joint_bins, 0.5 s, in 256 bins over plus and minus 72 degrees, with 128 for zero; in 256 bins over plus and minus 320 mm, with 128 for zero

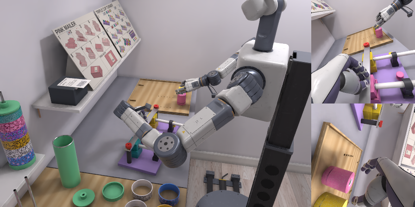R joints 42 77 -86 129 -26 -42 30, 475 -299 116, 74 -41 -53, 48 88 -1, 71, tips 15 4 125, 23 89 126, 6 90 125, -10 40 66, -22 40 59. L joints 44 47 -51 89 104 -64 -39, 514 152 124, -23 -30 -93, -42 89 -18, 3, tips 16 -38 124, 24 -56 126, 6 -56 125, -10 -41 66, -21 -39 59. Torso joints 728. Base. Camera 4 1099 861, 37 -78 -50, -90 -43 1

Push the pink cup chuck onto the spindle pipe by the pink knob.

131 127 121 125 120 126 135 187 128 128 128 128 128 128 128 128 128 128 128 128 128 128 128 128 128 128 128 128 128 128 42 128 128 128 128 128 128 128 128 128 128 128 128 128 128 128 128 128 128 128
